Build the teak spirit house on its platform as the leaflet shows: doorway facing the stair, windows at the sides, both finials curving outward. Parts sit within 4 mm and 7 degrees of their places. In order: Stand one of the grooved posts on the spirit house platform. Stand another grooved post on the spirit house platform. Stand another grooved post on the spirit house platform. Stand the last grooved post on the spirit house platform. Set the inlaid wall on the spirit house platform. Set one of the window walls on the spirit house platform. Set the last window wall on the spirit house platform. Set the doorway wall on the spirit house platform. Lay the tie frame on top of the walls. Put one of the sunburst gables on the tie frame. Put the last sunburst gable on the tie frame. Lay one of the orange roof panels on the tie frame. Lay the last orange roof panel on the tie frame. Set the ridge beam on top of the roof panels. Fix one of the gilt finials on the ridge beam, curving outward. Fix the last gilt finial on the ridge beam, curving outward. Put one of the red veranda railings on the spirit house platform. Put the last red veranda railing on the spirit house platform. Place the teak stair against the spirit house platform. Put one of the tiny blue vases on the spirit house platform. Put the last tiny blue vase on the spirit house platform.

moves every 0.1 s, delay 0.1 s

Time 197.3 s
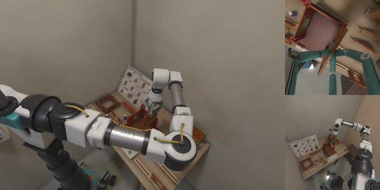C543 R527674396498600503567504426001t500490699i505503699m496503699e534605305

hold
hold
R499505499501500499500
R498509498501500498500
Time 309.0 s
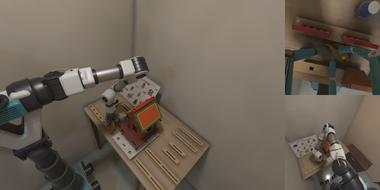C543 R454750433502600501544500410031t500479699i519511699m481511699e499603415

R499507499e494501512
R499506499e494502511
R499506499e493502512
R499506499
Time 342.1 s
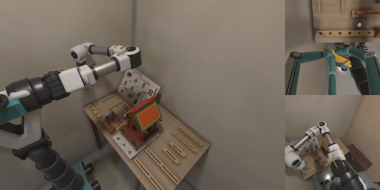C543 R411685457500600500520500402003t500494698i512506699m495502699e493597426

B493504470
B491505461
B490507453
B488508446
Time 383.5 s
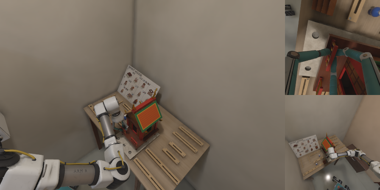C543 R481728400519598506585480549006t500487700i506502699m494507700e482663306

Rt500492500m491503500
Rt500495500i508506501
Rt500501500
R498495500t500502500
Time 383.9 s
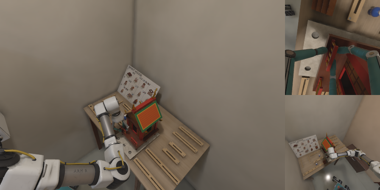C543 R481727401519598506585480549024t500481700i516509699m485510700e482663306

R498490500t500501500
R498486500
R499485499e505493500
R499488499m499499500e505493500
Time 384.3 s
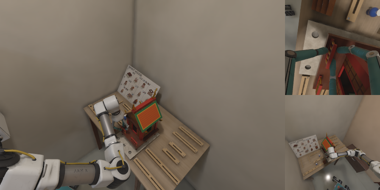C543 R481724401519598507585480549024t500482700i516509700m485510700e483662307

R499492499
hold
hold
hold
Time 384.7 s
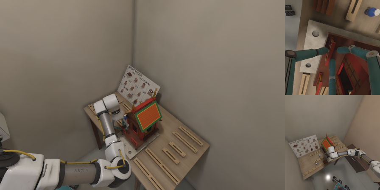C543 R481722401519598507585480549024t500482700i516509700m484509700e484661307

R496492500501499500500t500497500i502501500m498502500
R491487501501498499500t500492500i506504500m493504500
R480486504502496499500t500487500i511507500m489507500
R469490507503493499500t500484500i514509500m486508500
R461496509503491498500t500485500i514508500m486508500
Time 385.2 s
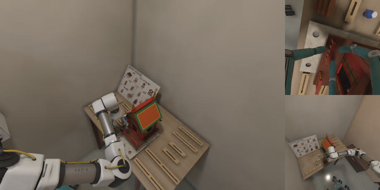C543 R477719402520598509583479551044t500471700i524514700m476514700e483661308

R457502510503490498500
R455508510504490498500
R456513510504490498500
R460520509504491498500
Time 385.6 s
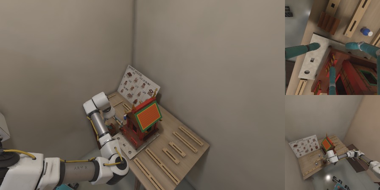C543 R464720406521597515577475559069t500459700i535520700m464521700e479665311

R466526507503492498500e488512504
R477532505
R487533502
R495529500
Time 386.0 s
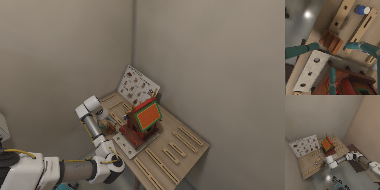C543 R454730409521596519571472564070t500459700i536520700m464521700e475670313

R498522499
R498513499
hold
hold
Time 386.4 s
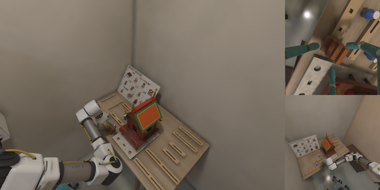C543 R453737409521596519571471564070t500459700i536520700m464521700e473672312

hold
hold
R499509500
R499519501
R498527500
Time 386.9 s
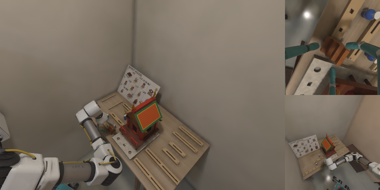C543 R453739409521596519571471564070t500459700i536520700m464521700e473672312

R498526500
R498518499
R499509499
hold
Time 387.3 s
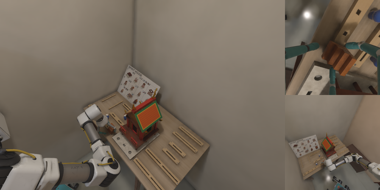C543 R453747410521596519571472564070t500459700i536520700m464521700e471675311

hold
hold
Rt500503500i497499500m503499500
Rt500505500i495497500m505497500
Rt500505500
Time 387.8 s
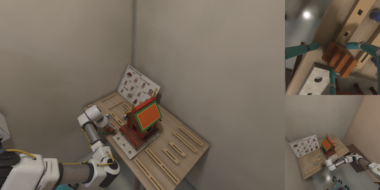C543 R453747410521596519571471564067t500460700i534520700m465520700e471675311

Rt500505500i495497500m505497500
Rt500505500i495497500m505497500
R499499500t500505500i495497500m505497500
Rt500505500i499500500m501500500
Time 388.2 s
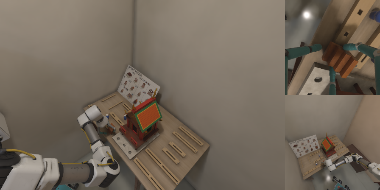C543 R453747410521596519571471564054t500467700i529517700m470517700e471675311

Rt500506500
Rt500506500
Rt500506500
Rt500506500
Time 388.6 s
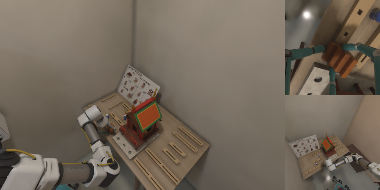C543 R453747410521596519571471564050t500474700i529517700m470517700e471675311

Rt500506500
Rt500506500
Rt500502499i497498499m503498499
Rt500504498i491495498m509495498
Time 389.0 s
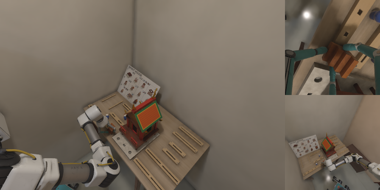C543 R453747410521596519571471564046t500480700i529517700m470518700e471675311

Rt500508496i486492496m514492496
R499497500t500511497i484491496m516491496
R499490499t500510497i485492496e505495500
R499482498e508492500
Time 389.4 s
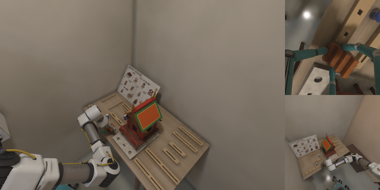C543 R453747410521596519571471564042t500482698i528515699m472516699e471674311

R499474492i485493496
R497471483t500508498m516493496
R496475464499500501500
R496483447
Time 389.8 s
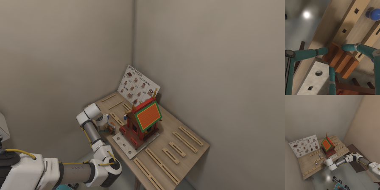C543 R453739407521596520571471564042t500482698i528515699m472516699e475672308

R502491436498500502500
R511497435498500502500e526483444
R530500448497500502500e529474448
R547501464497500502500i484494496e529467456
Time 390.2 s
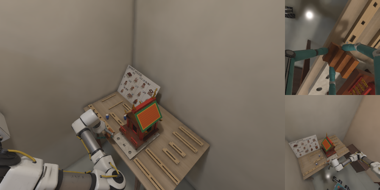C543 R454737386519596518571474565042t500482698i528515699m472516699e482667290

R560502480497500502500
R563502491498500502500
R553506497498500502500
R537508500
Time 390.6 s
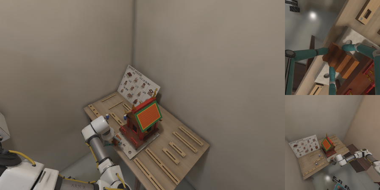C543 R473738379516597515572477566042t500482698i527516699m472516699e489658281

R520507500m517494496
R508503500
hold
hold
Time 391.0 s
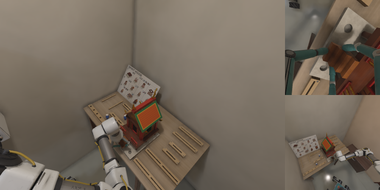C543 R480740378515598515572479566042t500482698i528516699m472516699e489657280

hold
R501502501
R503504503
R502504503
hold
